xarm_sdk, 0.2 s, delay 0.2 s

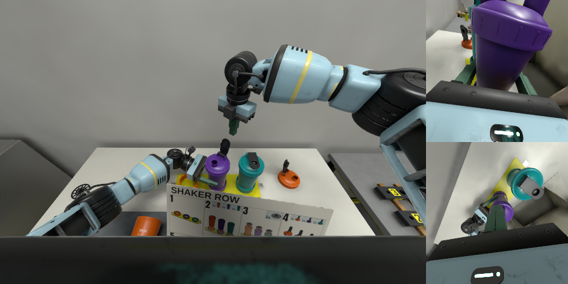R 489 -73 282, -1 0 -100, -67 -75 1, 0. L 427 -23 89, -35 -93 -10, -94 35 0, 76. Base. Camera 101 0 615, 71 0 -71, 0 -100 0
right.set_servo_cartesian([489.2, -73.0, 281.7, 179.7, 0.6, -41.8])
right.set_gripper_position(0)
left.set_servo_cartesian([427.1, -22.8, 88.5, -179.5, -84.4, -110.9])
left.set_gripper_position(585)
base.move(0.0, 0.0, 0.0)

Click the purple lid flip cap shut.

right.set_servo_cartesian([483.0, -66.5, 257.1, 179.7, 0.4, -41.8])
left.set_servo_cartesian([427.1, -22.6, 88.5, -179.5, -84.4, -110.9])
left.set_gripper_position(423)
base.move(-0.1, 0.1, 0.0)
